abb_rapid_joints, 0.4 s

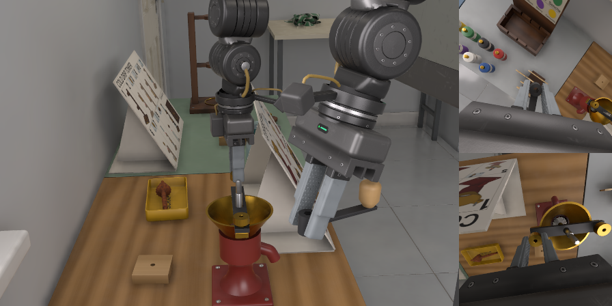R joints 108 8 -126 110 -53 6 -166, 461 -93 209, 0 0 -100, 9 100 0, 24. L joints 123 40 -124 133 -68 -10 9, 478 296 317, 35 7 -94, 19 -98 0, 23. Torso joints 782. Base. Camera 683 793 618, -21 -90 -38, -97 24 -3
T_ROB_R: MoveAbsJ [108.2,7.5,-125.7,110.1,-53.4,6.4,-165.7], vmax, fine, tool0;
T_ROB_R: g_MoveTo 24.4;
T_ROB_L: MoveAbsJ [122.9,40.4,-124.1,133.3,-68.2,-10.2,8.8], vmax, fine, tool0;
T_ROB_L: g_MoveTo 23.3;
Set_torso [782.5];
Set_base [0.0,0.0,0.0];

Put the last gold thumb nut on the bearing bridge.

T_ROB_R: MoveAbsJ [106.6,7.4,-125.5,109.3,-53.7,5.5,-153.7], vmax, fine, tool0;
T_ROB_R: g_MoveTo 0.1;
T_ROB_L: MoveAbsJ [123.3,40.5,-124.0,133.3,-68.3,-9.6,8.8], vmax, fine, tool0;
T_ROB_L: g_MoveTo 0.0;
Set_torso [780.1];
